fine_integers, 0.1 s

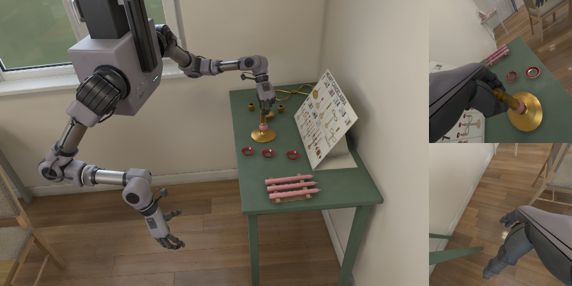R 242 -296 70, 36 55 -75, 26 -84 -48, 96, tips 15 -12 123, 26 105 124, 5 106 125, -16 106 122, -40 102 103. L 433 376 148, 0 1 -100, -47 88 1, 20, tips 15 -29 124, 22 -65 125, 5 -64 125, -12 -42 57, -28 -39 51. Base. Camera 661 -943 1033, -28 73 -62, 96 27 -10
24190,-29641,6992,-25073,-2022,-5762,9600,1502,-1207,12306,2592,10545,12443,500,10635,12531,-1610,10622,12173,-3973,10204,10317,43301,37555,14835,7652,-30446,-178,1985,1537,-2939,12449,2207,-6498,12521,500,-6350,12489,-1165,-4175,5679,-2758,-3941,5131,0,0,0

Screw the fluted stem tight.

24203,-29681,7011,-25074,-2026,-5761,9600,1499,-1201,12307,2592,10539,12445,500,10631,12533,-1610,10615,12175,-3972,10200,10320,43291,37519,14878,1094,-31327,-97,490,1607,-4111,12155,2106,-5793,12322,500,-6014,12319,-1145,-4128,5707,-2732,-3938,5132,8,-13,2
